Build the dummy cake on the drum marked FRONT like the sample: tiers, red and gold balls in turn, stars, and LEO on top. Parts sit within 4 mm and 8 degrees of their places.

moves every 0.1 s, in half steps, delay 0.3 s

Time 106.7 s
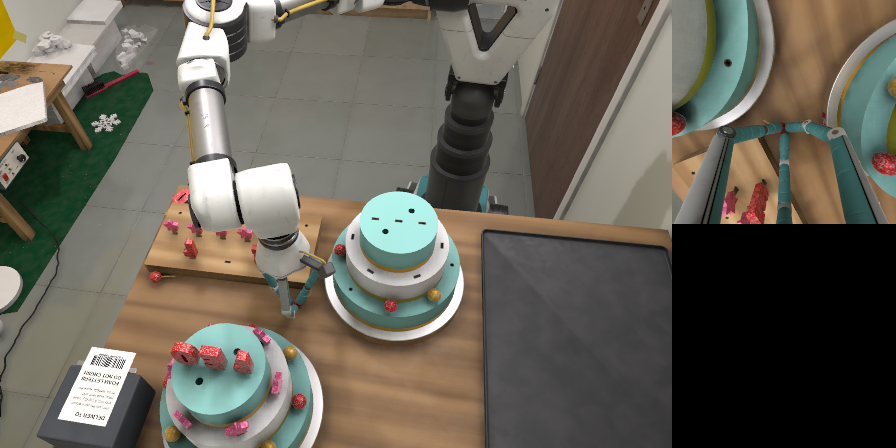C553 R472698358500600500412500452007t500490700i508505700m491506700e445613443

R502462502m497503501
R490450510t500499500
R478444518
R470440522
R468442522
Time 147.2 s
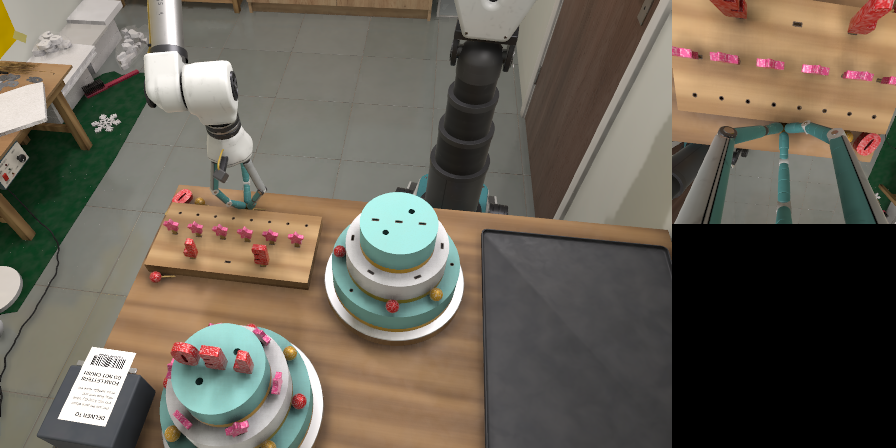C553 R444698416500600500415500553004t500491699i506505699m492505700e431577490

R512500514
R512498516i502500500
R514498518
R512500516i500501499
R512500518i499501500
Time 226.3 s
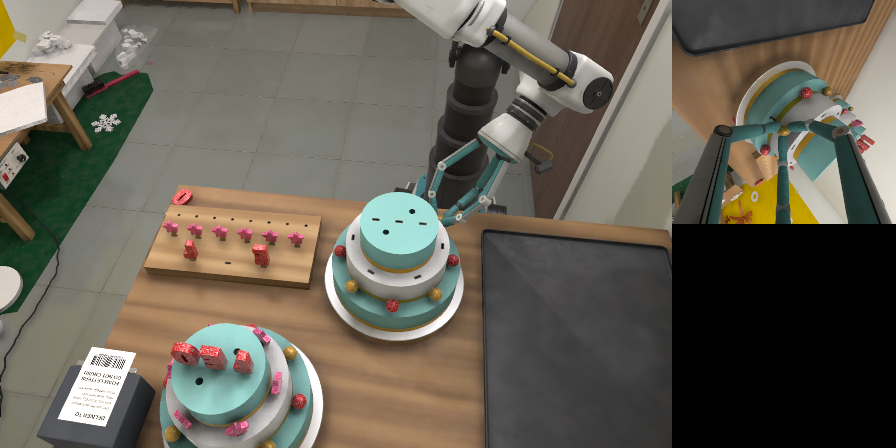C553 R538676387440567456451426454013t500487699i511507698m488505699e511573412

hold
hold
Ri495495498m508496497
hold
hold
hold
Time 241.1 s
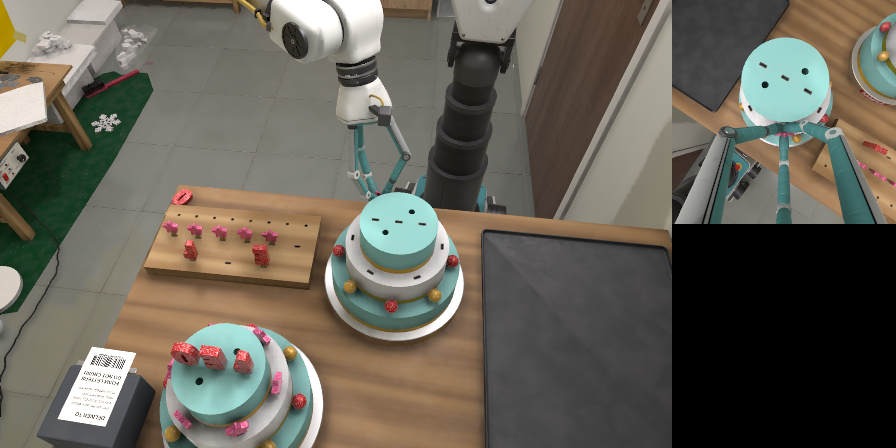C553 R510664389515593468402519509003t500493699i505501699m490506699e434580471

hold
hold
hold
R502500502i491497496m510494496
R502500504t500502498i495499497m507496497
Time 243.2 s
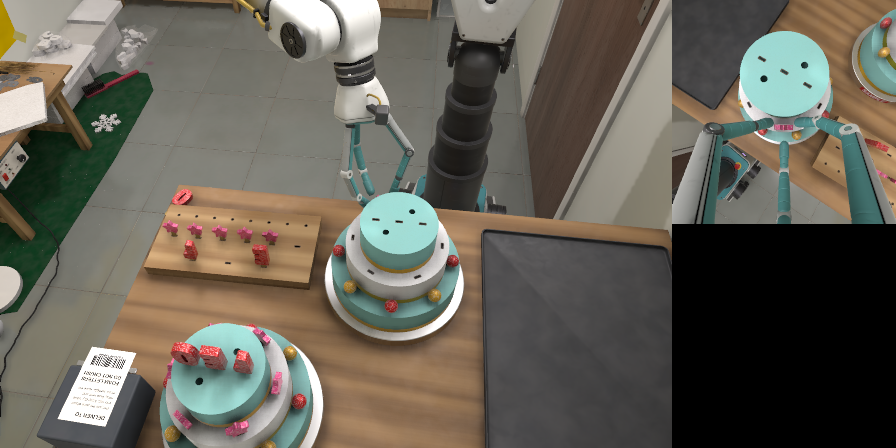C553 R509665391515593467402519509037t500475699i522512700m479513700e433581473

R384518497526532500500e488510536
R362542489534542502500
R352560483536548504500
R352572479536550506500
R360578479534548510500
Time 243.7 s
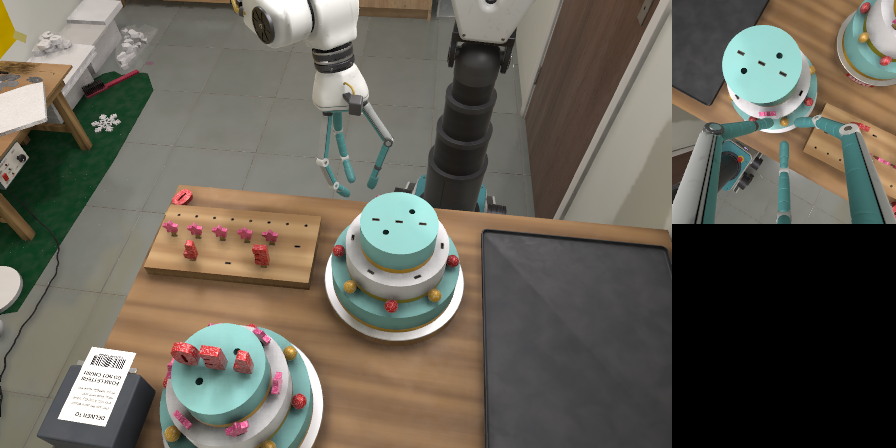C553 R498660394513595473404518520037t500475699i522512700m479513700e431580480

R376580481530544510500e512518454
R408576487522532510500e510516462
R440568493512520508500
R470544498
R488522500
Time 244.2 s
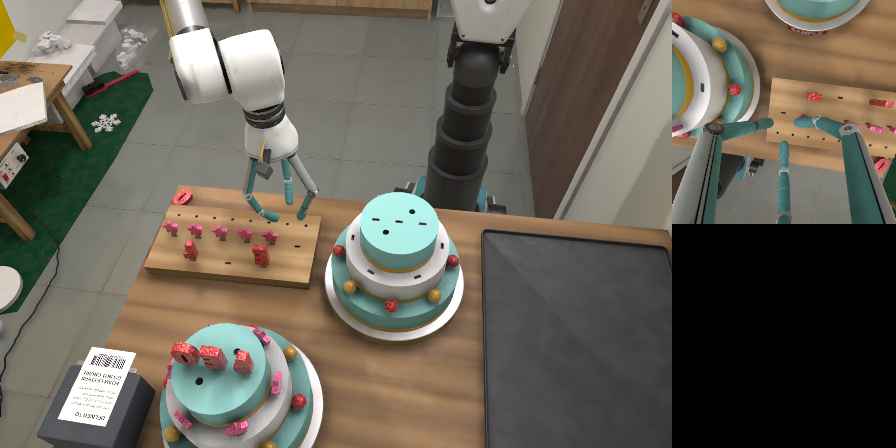C553 R467675391504600495416506553037t500475699i522512700m479513700e432584475

R498504500500502502500
hold
hold
hold
hold
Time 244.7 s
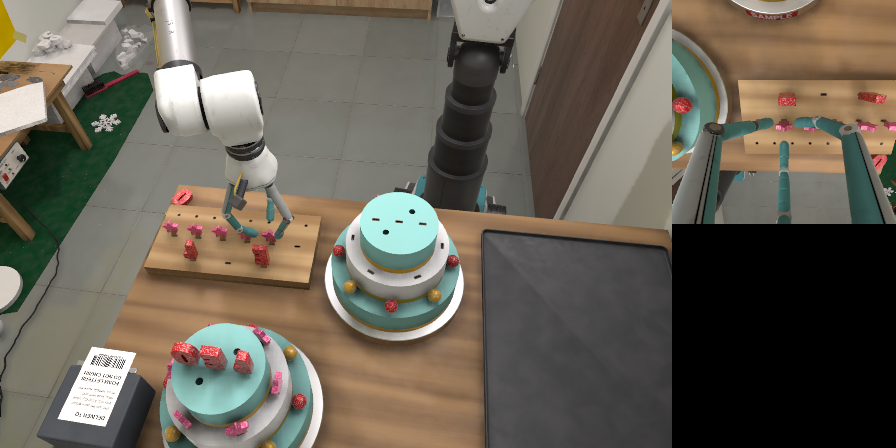C553 R459684390501600501421500561037t500475699i522512700m479513700e433587471

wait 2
R502508504494500500500t500505500i495497500m504497500
R504518506490500502500
R504526506
R504528504494500502500t500504499i494497498m506496498
R504524502496500500500t500501500i500500499m501500500
R502518502i501500500
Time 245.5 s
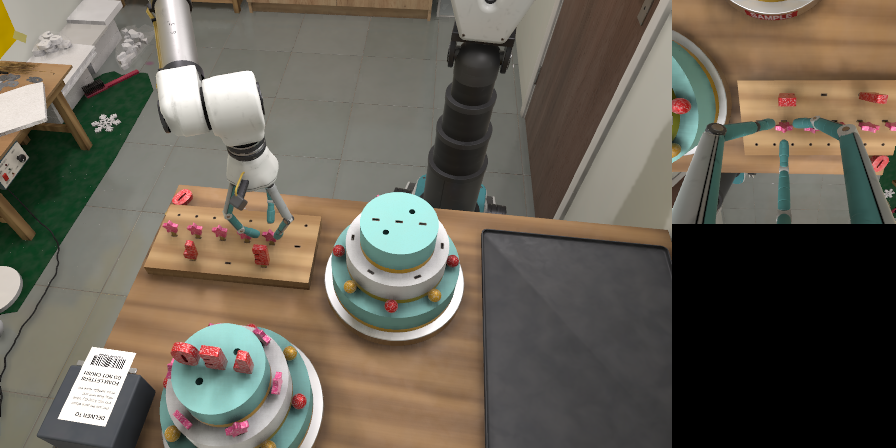C553 R459685390500600500421500561032t500478699i519511700m481511700e432587472

hold
hold
hold
hold
Rt500502500i498499500m503498500
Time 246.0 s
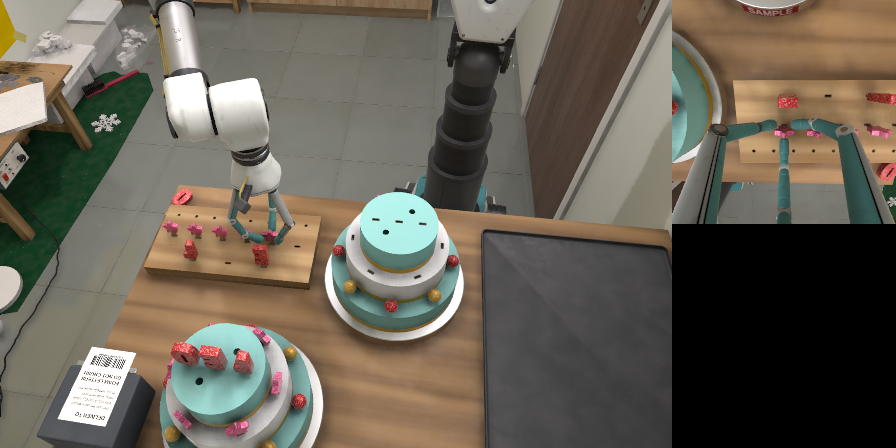C553 R459691390500600496421503561025t500481699i517509699m484510700e432589473

Rt500505500i496498500m505497500
Ri496498500
Rt500505500i496498500m505497500
Rt500504500i496498500m505497500
Rt500505500i496498500m505497500
Rt500499500i496498500m501499499
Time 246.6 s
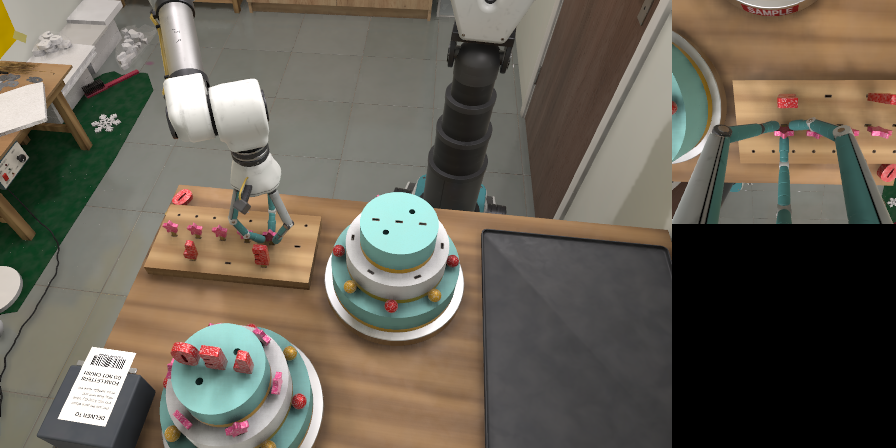C553 R459691390500600496421503561016t500486699i513507699m488507700e432589473

Rt500499500i495498500
Ri495497500
Rt500501499i498499499m503499499
Rt500506498i494497497m508496497
Rt500509497i489495495m513493495
R504496500t500509497i488494495m514492495
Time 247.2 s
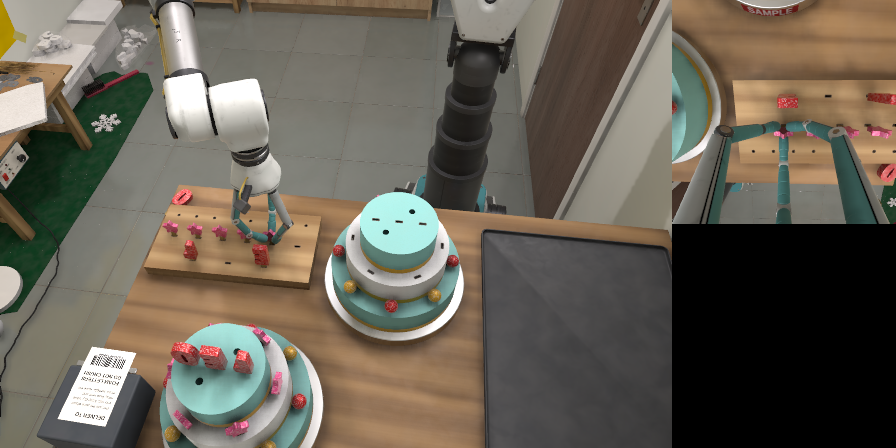C553 R459691390500600496421503561011t500487700i509505700m489506700e432589473

R504486502i489496496m514492495
R502470502
R502448502i490498497
R506432502500494500500i490499497
R518420496500472496500
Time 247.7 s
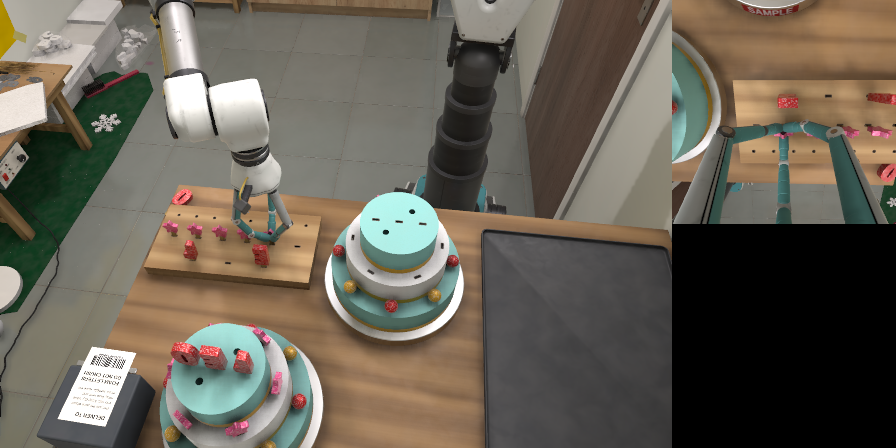C553 R459691390500600496421503561004t500492698i506501698m491505699e432589473

R534418488498444490500e502480502
R550420478494416484500e504484494
R560426473492398480500
R566430467486390480500
R568434467482386480500
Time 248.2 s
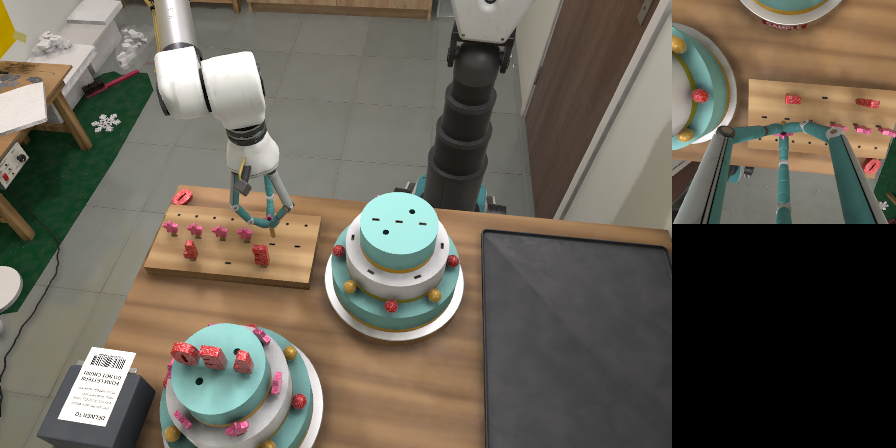C553 R460680390501600495416504555003t500492698i506501698m491505699e432586475

R572436465478386480500
R576440465474386480500i490500497m513492495e510510470
R580448463470390480500e512510466
R580456463470400480500e514512462
R570480471476428486500e510514468
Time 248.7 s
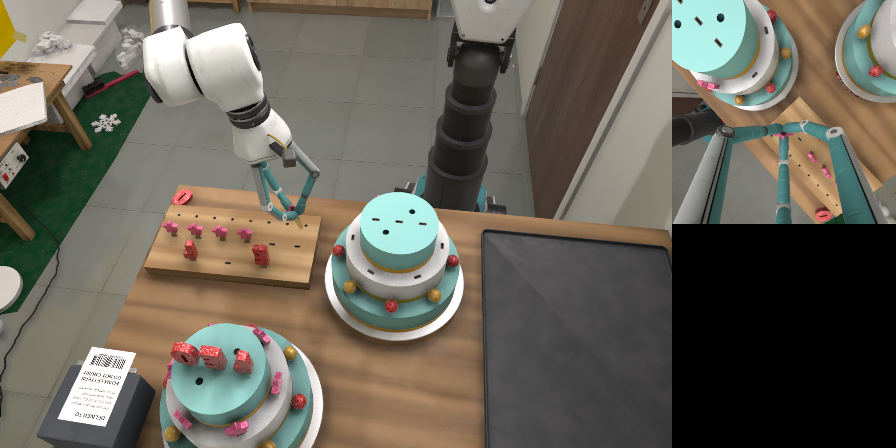C553 R475664383520598495404518477003t500492698i506501698m491505699e433585471

R554504482484458492500
R534512492492482496500
hold
Rt500504499i490501497m513492494
hold
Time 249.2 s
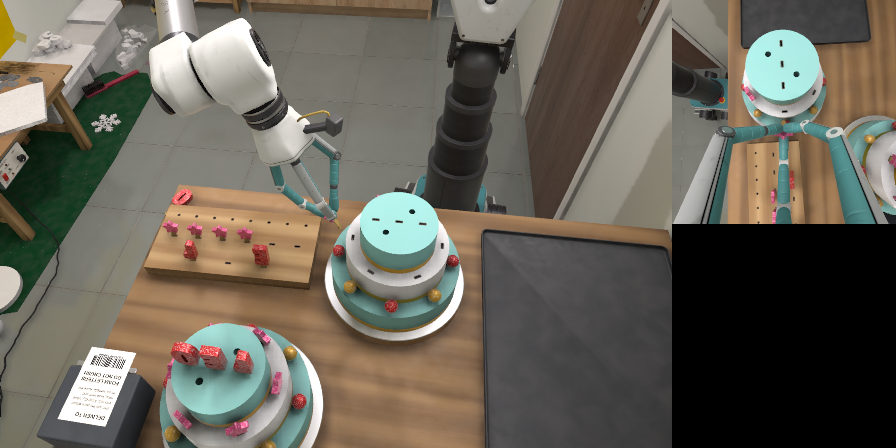C553 R490657376535594495439519423003t500492698i505502698m491505700e436586464

hold
Rt500505498i491496496m513493495
hold
hold
hold
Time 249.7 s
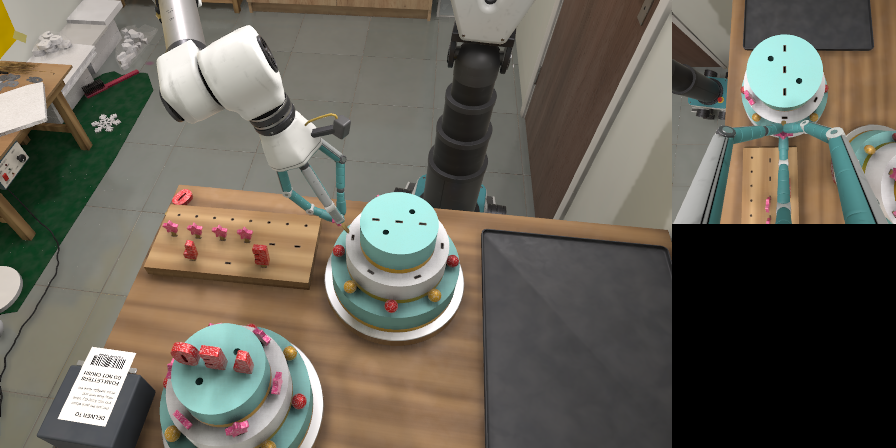C553 R492658376536593495441518421003t500492698i505502698m491505699e436587463

R504500500
R506502498
R510502498
R512504498
R510504498
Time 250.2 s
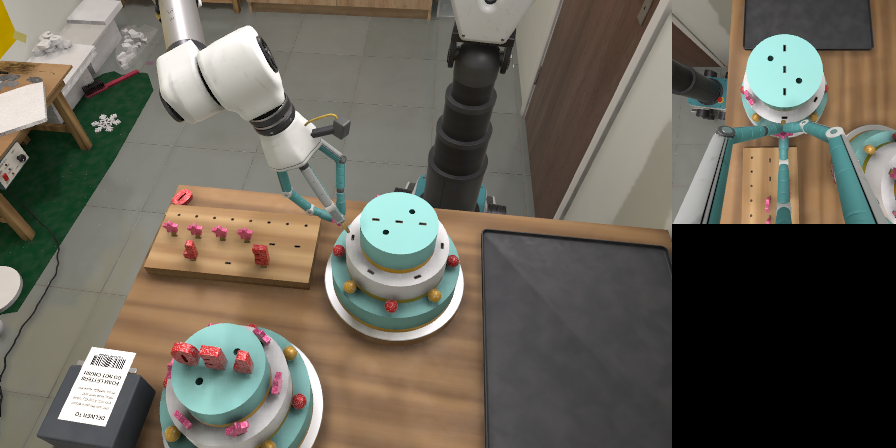C553 R492659376536593495441518421003t500492698i505501698m491505699e436587463

R508504500
R506504500500498500500
R504504502
R504504502
R504504500i490498497
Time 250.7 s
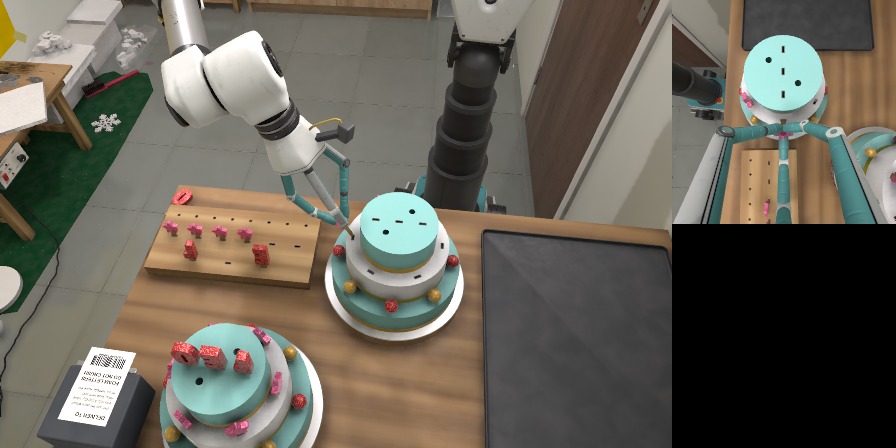C553 R494660375536593495441518421003t500492698i505501698m491505699e437588462

R506504500
hold
R506502502
R506502502
R508502502
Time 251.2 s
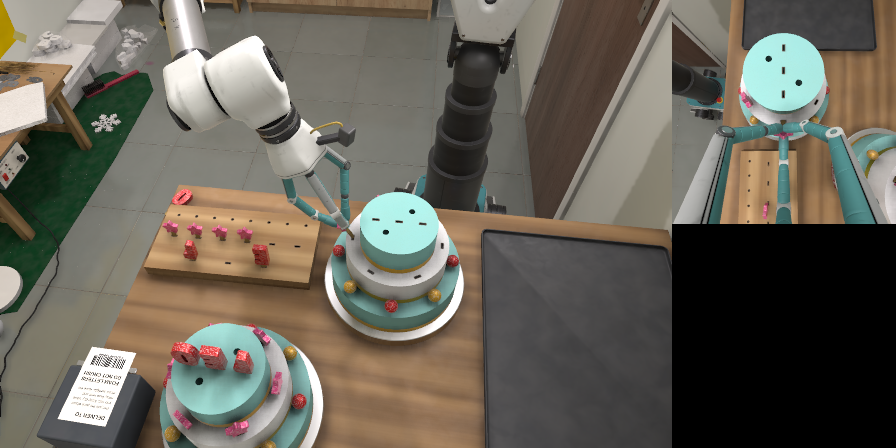C553 R494661375536593495442518421003t500492698i505501698m491505699e437588462

R510500502498500500500
R514500502
R516500502496500500500
R516502502
R514504502496500502500
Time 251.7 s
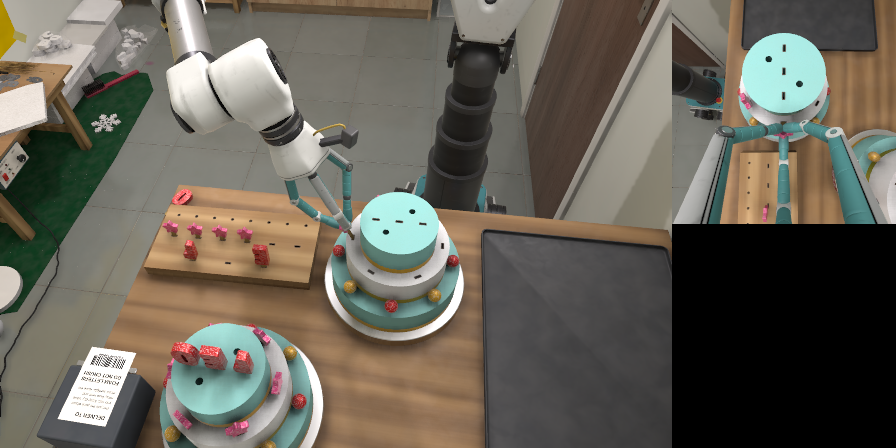C553 R495662375536593495442518421003t500492698i505501698m491505699e437589462

R512506502i490499496m512492495
R512506500
R510508500498500500500
R510508502
R508510502
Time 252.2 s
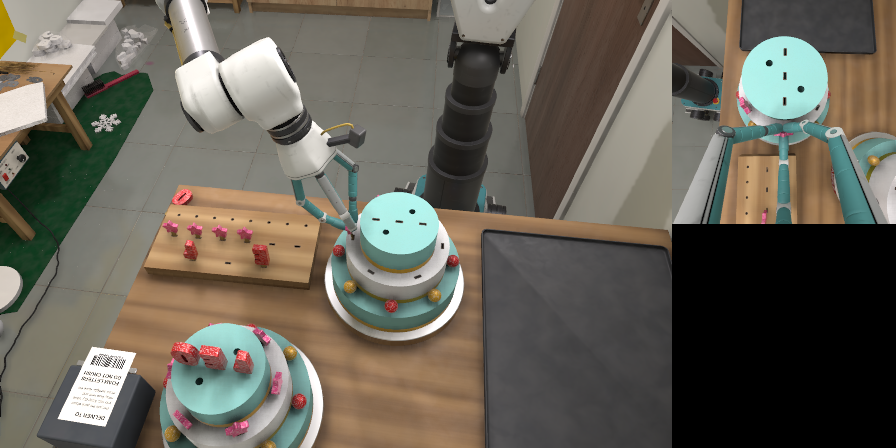C553 R497663375535593493442516420003t500492698i505501698m491505699e437589462

R506508502i491497496m513494495
R506508502
hold
hold
hold
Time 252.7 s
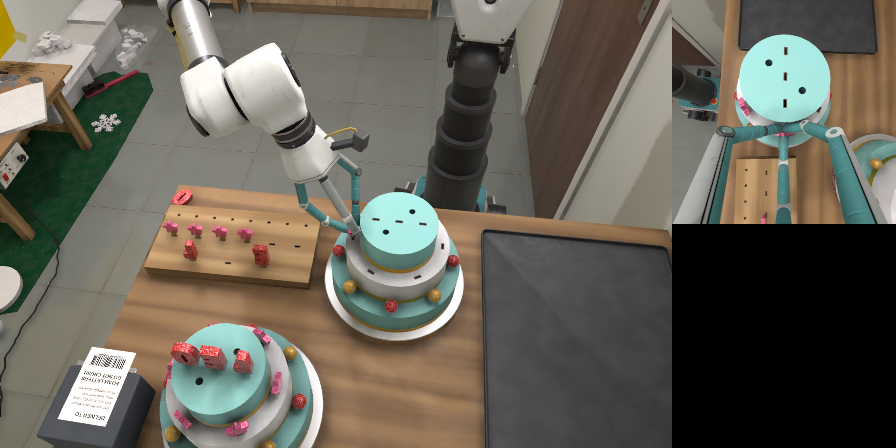C553 R498665375535593492442515420003t500492698i505501698m491505699e437590462

hold
hold
hold
hold
hold
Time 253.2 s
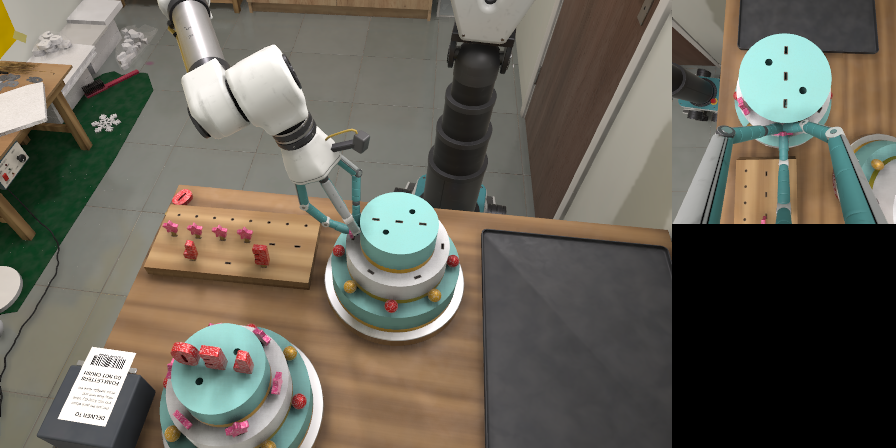C553 R498666375535593492442515420003t500492698i505501698m491505699e437590461

hold
hold
hold
R502498502t500504499i493498497m509495497
R500498502t500501499i498499499m503498499
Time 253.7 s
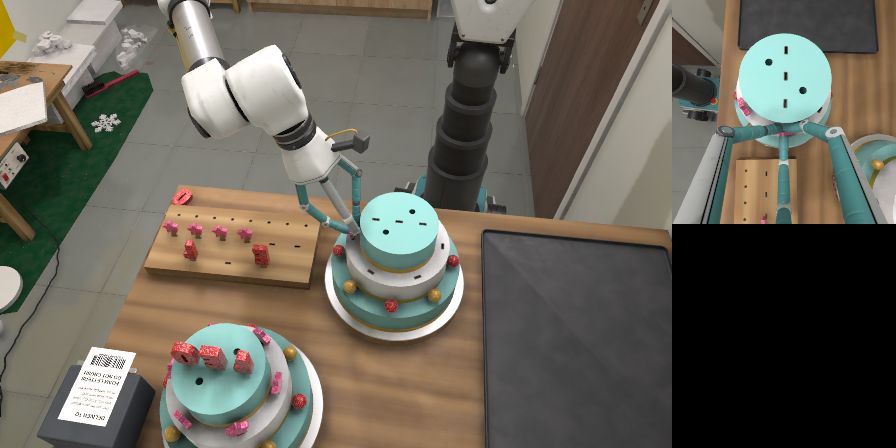C553 R498666375535593492442515420003t500492698i505501698m491505699e437590461

R498498502t500499500i501500500m499500500
Rt500499500i501501500m499501500
R498498502t500499500i501502500m499501500
R498498502t500498500i502502500m499501500
R496498502t500493500i507505500m496503500
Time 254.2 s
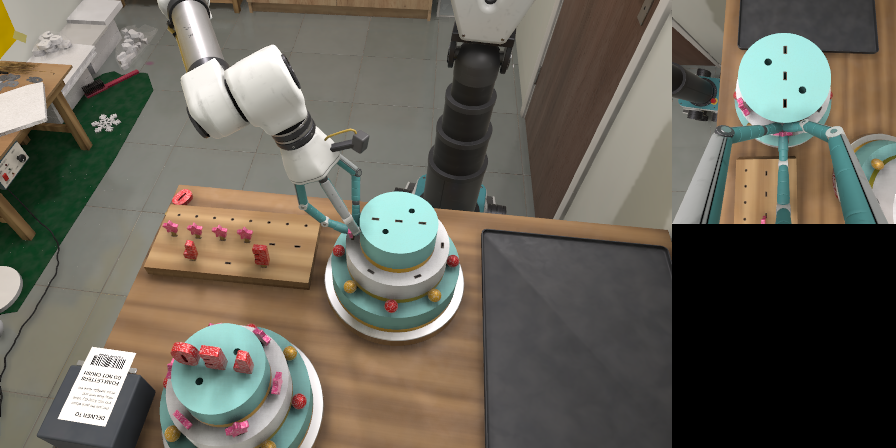C553 R498666375535593492442515420006t500490698i507500698m489505699e437590462

R496498502t500485501i515511501m490507500
R496496504t500483501m491506500
Rt500486501i507506501
R498492502t500497500
R498490502t500504500
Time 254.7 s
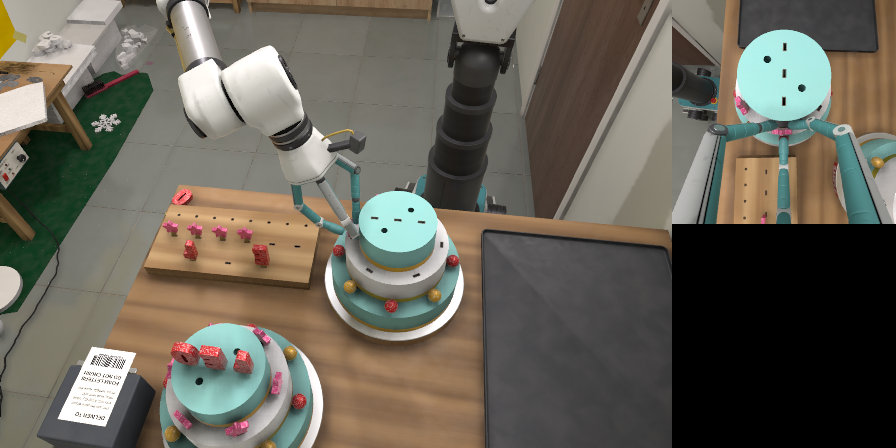C553 R497666375535593492442515420028t500478699i517509699m482510699e437590462

R498486502
R496480502
R490468504500502500500
R478458506502506502500
R454464516508524504500
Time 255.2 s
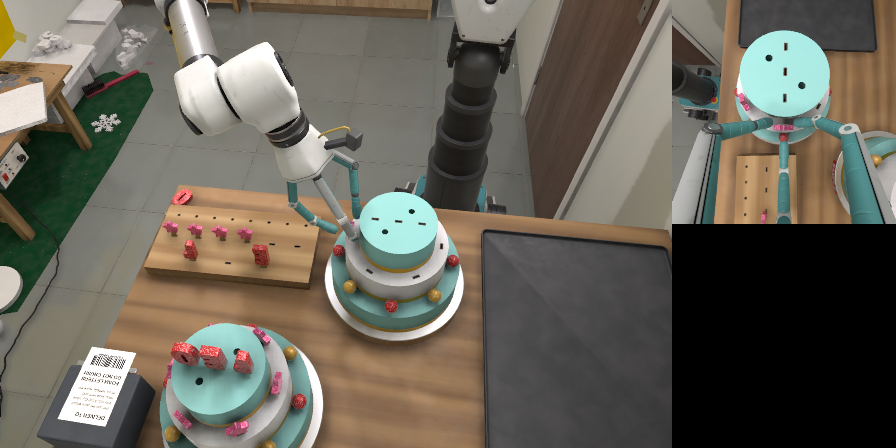C553 R496665375535593492442515420037t500475699i521512700m479512699e436590463

R430482523518548508500e488478534
R410506533528574512500e488478536
R398524537534594516500
R396538539534604518500
R394546539530610520500
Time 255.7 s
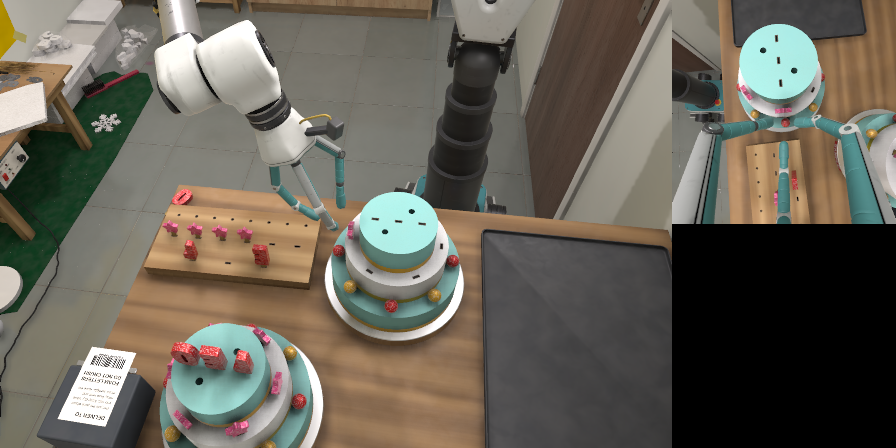C553 R489659377533594492433517428037t500475699i521512700m479512699e435587466

R398552539526612520500
R398558541522612522500e492500524
R404564539518612522500
R410568535514606524500
R430570527510582518500
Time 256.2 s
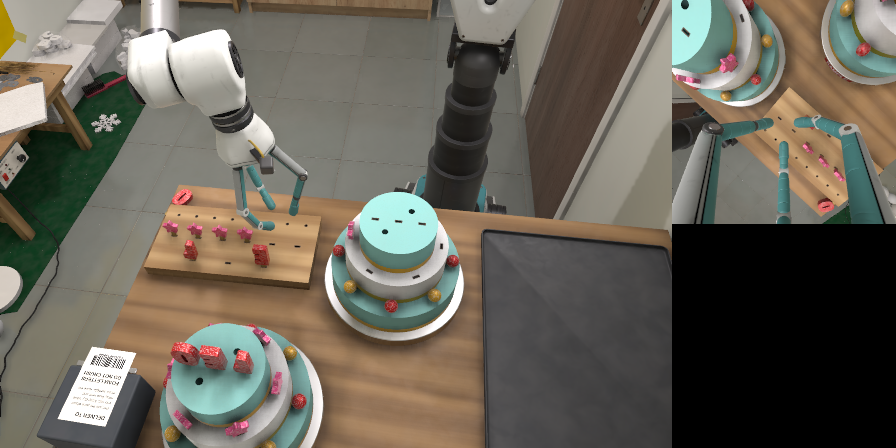C553 R464668385515599496401515503037t500475699i521512700m478512699e432585474

R452564520506552512500
R474544512502526508500
hold
R500504502
hold
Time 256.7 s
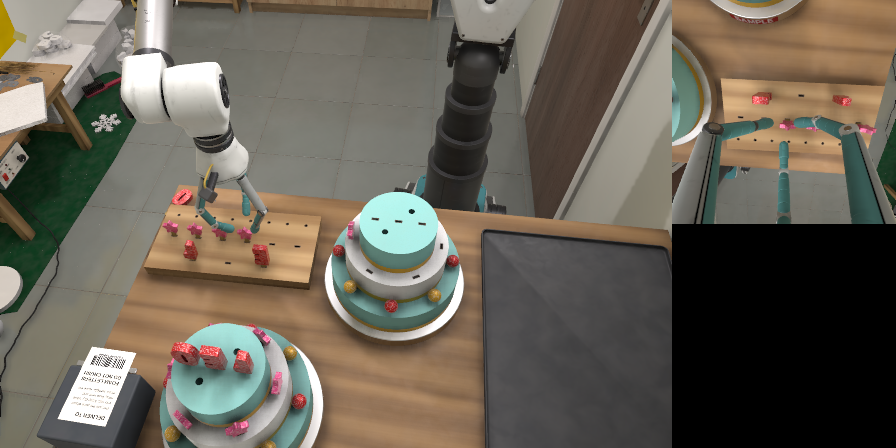C553 R448681391502600500418502557037t500475699i521512700m478512699e431587477

R504498500500500500500
hold
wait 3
R504508506494500502500t500504501i496498500m503498501
R504518508490500502500
R504526510488500502500t500504500m504498500
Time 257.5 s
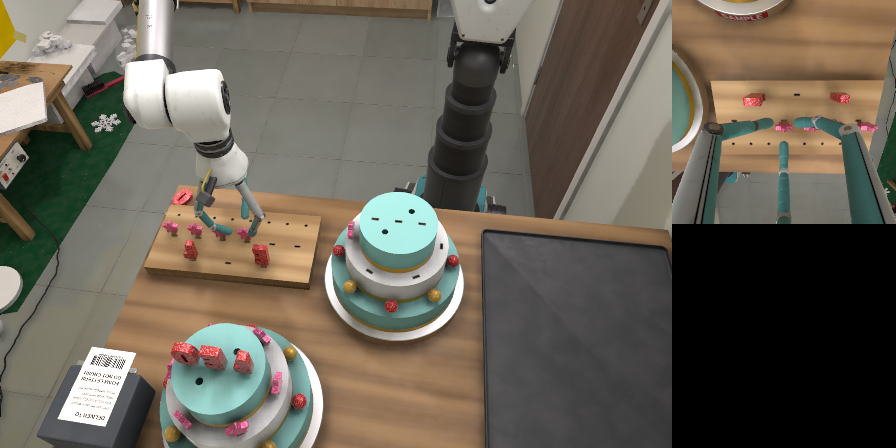C553 R446685392500600500421500561037t500475699i521512700m478512699e431588476

R504526506t500504499i495498499m504498499
R504522502t500502500i499500500m502499500
R504516500
R502510500
hold
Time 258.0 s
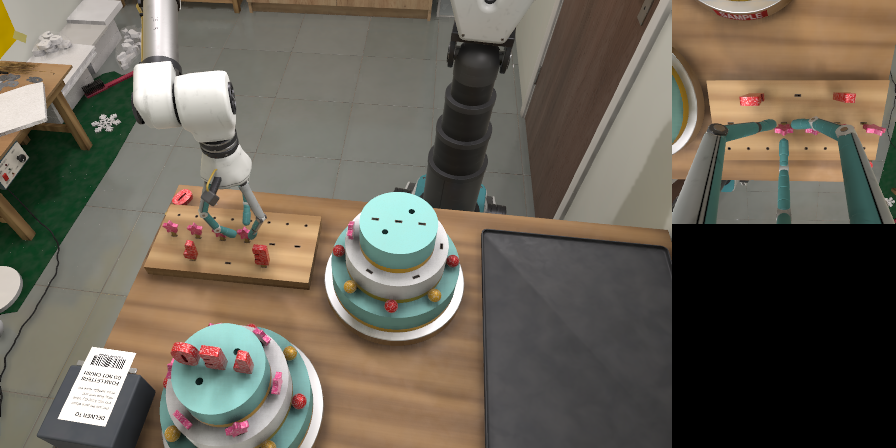C553 R447689392499600494421503561025t500481699i516509699m483510699e430589480

hold
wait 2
Rt500506500i496497500m505497500
hold
Rt500506500i496497500m505497500
Rt500506500i496498500m505497500
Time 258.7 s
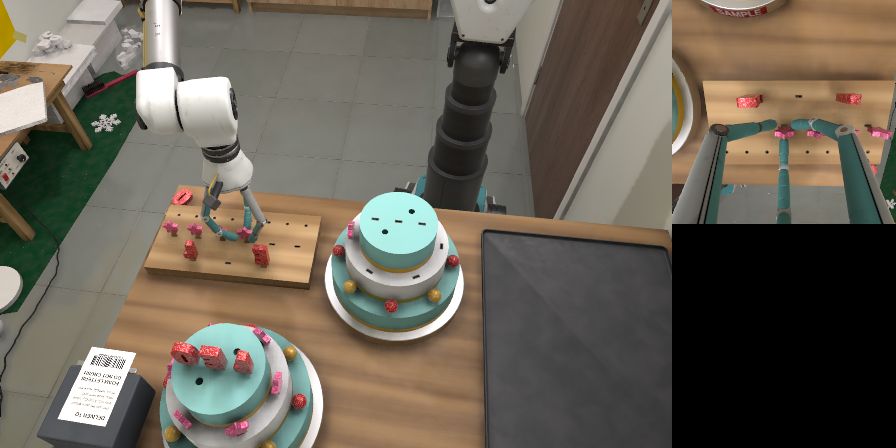C553 R447691392499600494421503561025t500481700i516510699m483509700e430590479

Rt500506500i496498500m505497500
Rt500501499i496498500m501500499
Ri495497500
Rt500499499i495497500
Ri499500500
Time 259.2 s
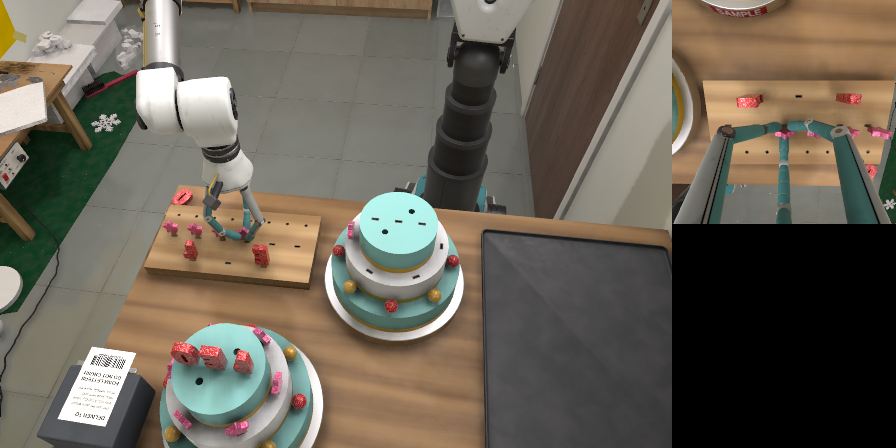C553 R447691392499600494421503561011t500489700i511506700m489506700e430590479

Rt500505499i495498497m507496498
Rt500506498i493497496m508495497
Rt500504499i495498498m506496498
R504490502t500503499i495499498m507496497
R504478502t500504499i494499498m509495497
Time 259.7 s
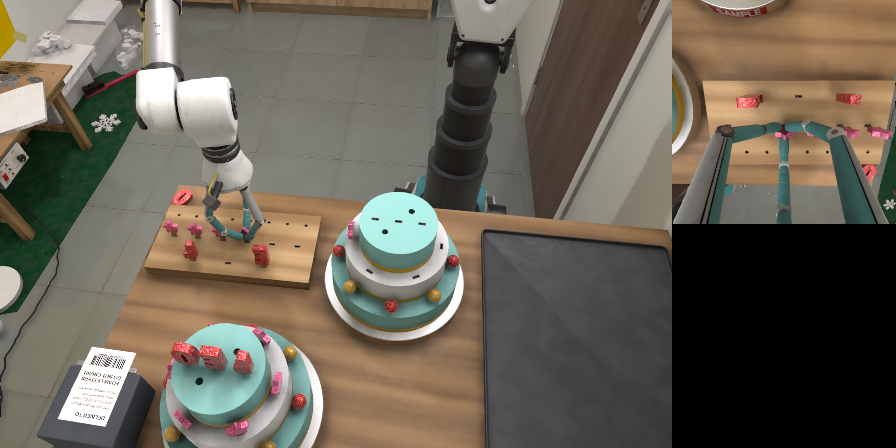C553 R447691392499600494421503561009t500489699i508504700m489507699e430590479

R504458504i493498498m510495497
R502440504e498482516
R514420508498502500500e496476524
R532404516496506502500t500504498m510494496e496470530
R564396525494512504500i493498497e498466528
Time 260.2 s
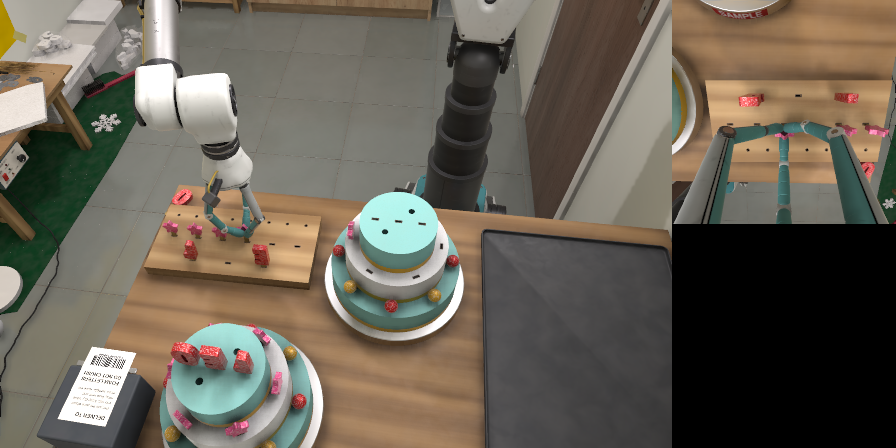C553 R447689392499600494421503561004t500492698i506502698m490506699e430590480

R596396533492520508500i492498497
R624408537490524508500
R642420539488528508500t500505499m511494496
R654436537488528508500
R660450531488528506500i492499497m511494495e524454444
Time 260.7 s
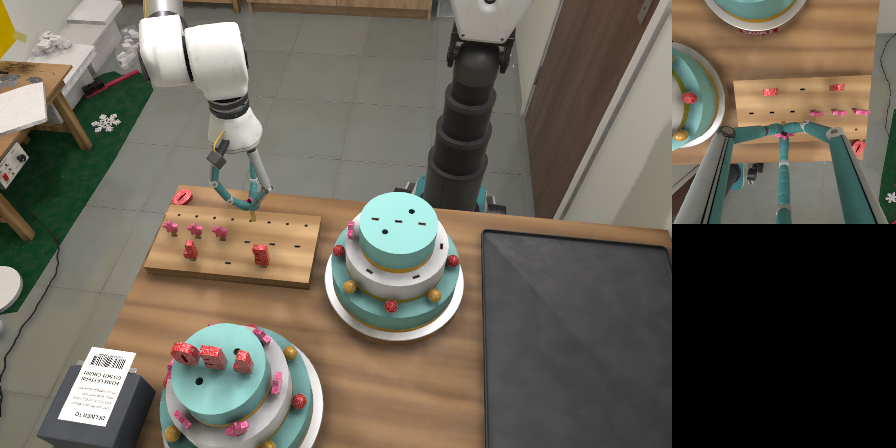C553 R452673395498600491423504564004t500492698i506502698m490506699e429583485

R666462521488528506500t500505498i491499497e535448418
R668470509486528506500m512493495e553442392
R670474502484528506500i491498497e569440377
R668474491484528504500e591436367
R666474483484528504500t500505498i490498497e607438365
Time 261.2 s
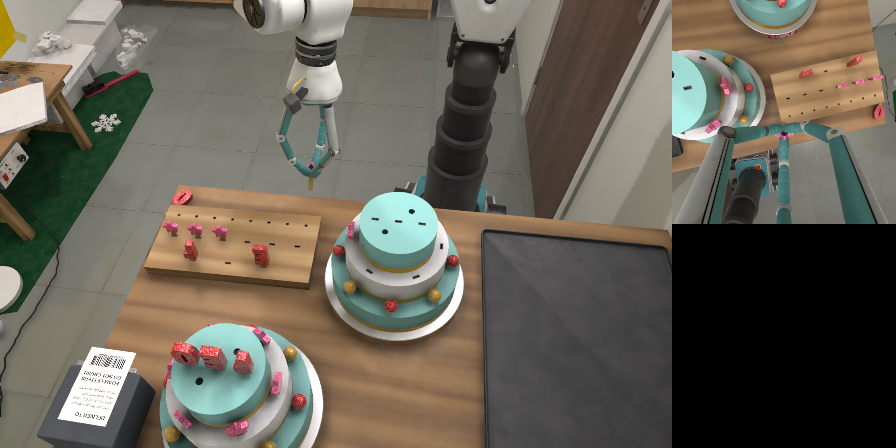C553 R484658401489598483438506578003t500493698i506502698m490506699e433574477

R664476477484528502500m513493495e625446367
R646490471486524502500e621462383
R616508467488516500500
R574526469492510500500
R534538474
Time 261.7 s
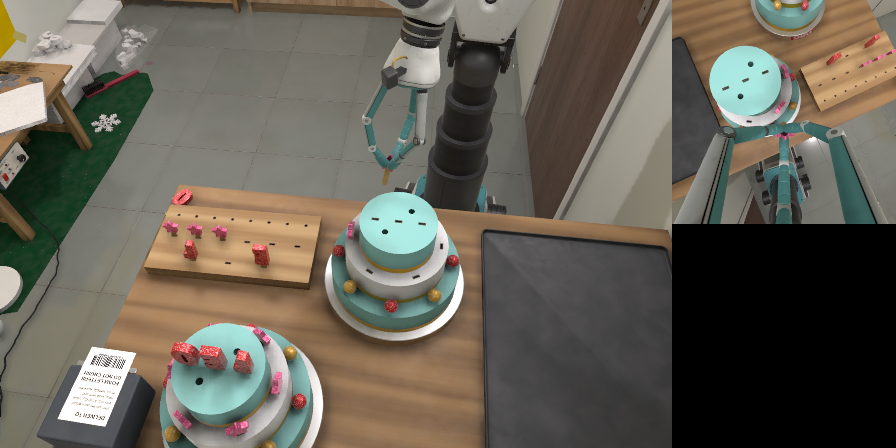C553 R518652398480595475454513588003t500493698i505502698m491506699e453560448

R508536482
R500524490
hold
R502502500
hold
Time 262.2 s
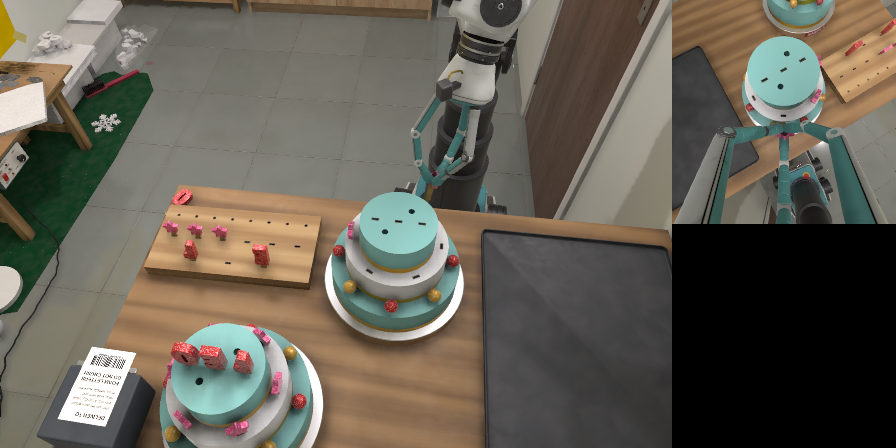C553 R533657392478593472461518590003t500493698i505502698m491506699e468560434

hold
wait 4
R502498500
R498500496i490499497
R496502494500502500500
R494504492
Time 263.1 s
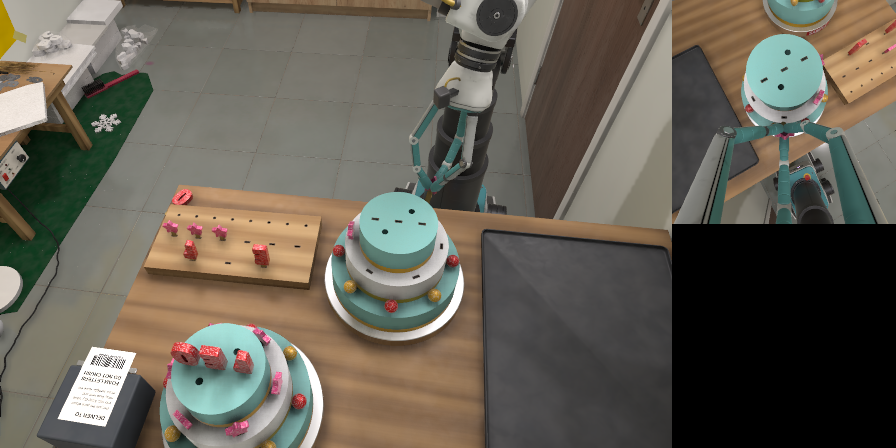C553 R532659391478593472461518590003t500493698i505502698m491506699e468561434

R494504494
R496504496
R500504500
R502504500
R502506500
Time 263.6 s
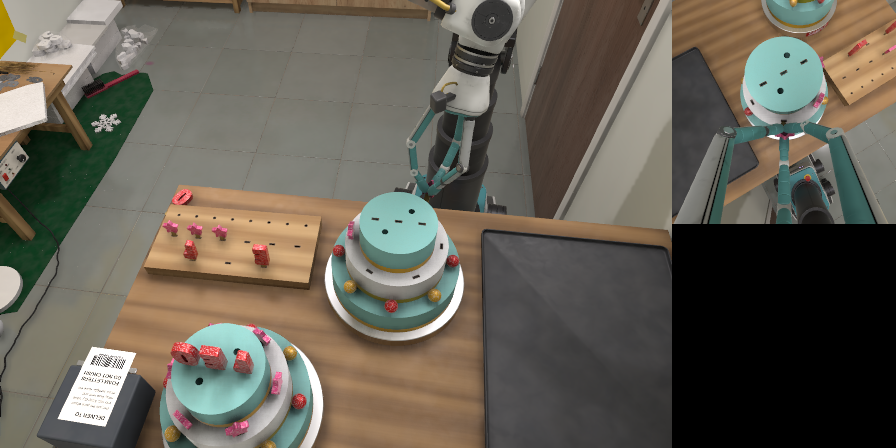C553 R531659390478593472462518591003t500493698i505502699m491506699e467562434

hold
R500504500
R502502500t500504499m513493494
R502502500
R502502500
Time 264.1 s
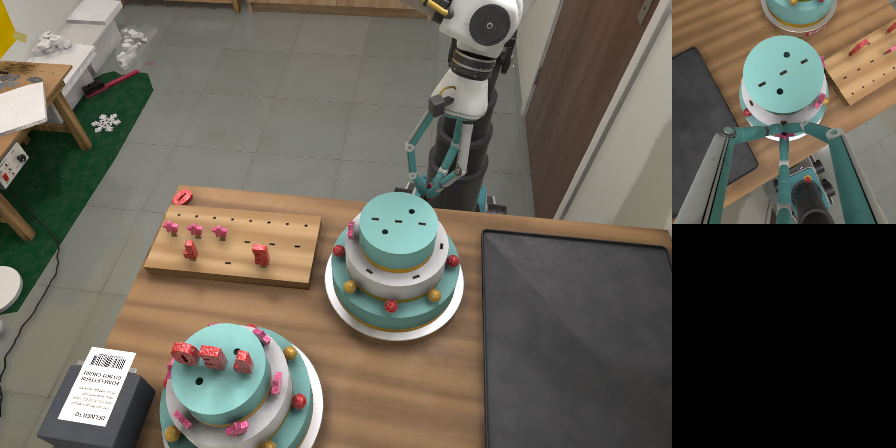C553 R531661389478593472462518591003t500493698i505502699m491506699e467563434

R500502498
R498502496
R496502494
R496502494
R496502494500500502500
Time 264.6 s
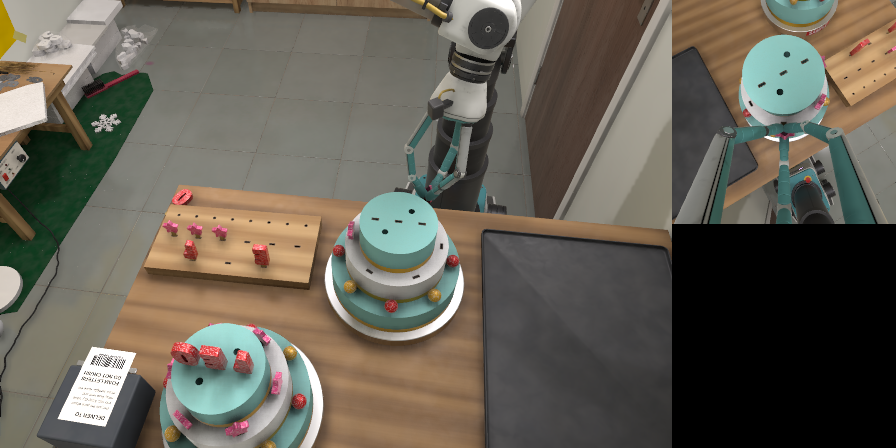C553 R530662389478593472462518591003t500493698i505502699m491506699e467563434

R496504494
R498506494
R498508494
R498508496
R500508496
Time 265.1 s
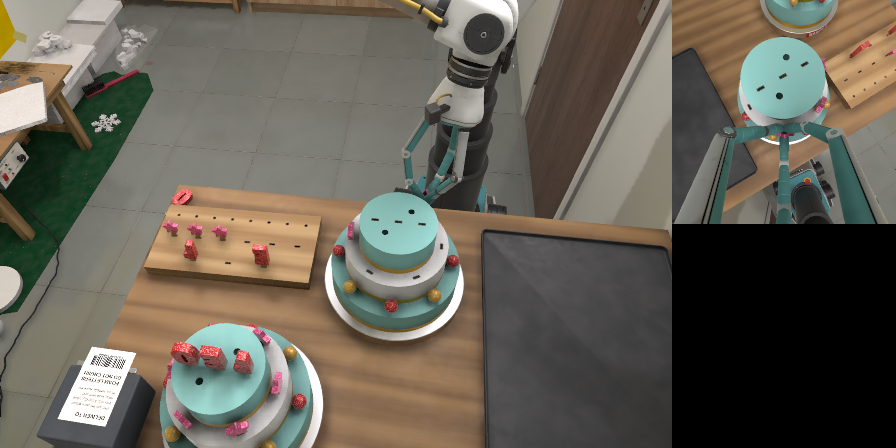C553 R529663388477593472462518591003t500493698i505502699m491506698e467564434

R500510498
R502510500
R502508500
Rt500506498i490495496m511493497
R502502502
